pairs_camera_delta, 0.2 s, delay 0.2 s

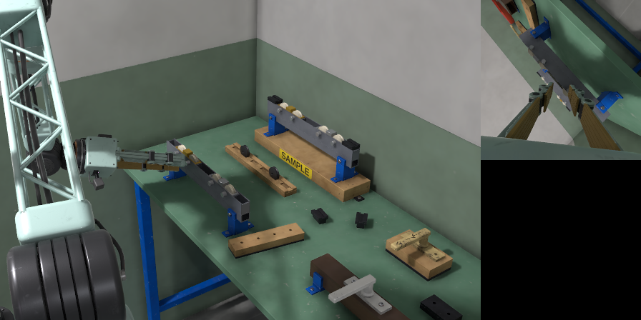R -183 7 1715, 92 6 38, -38 25 89, 43. Base. Camera 991, 0 -86 -50

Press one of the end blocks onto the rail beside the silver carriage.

position x=+38 y=-5 z=-29 rotation rx=+7.1 ry=+6.2 rz=+16.4 | base forward=+0 left=+0 turn_left=+0.0
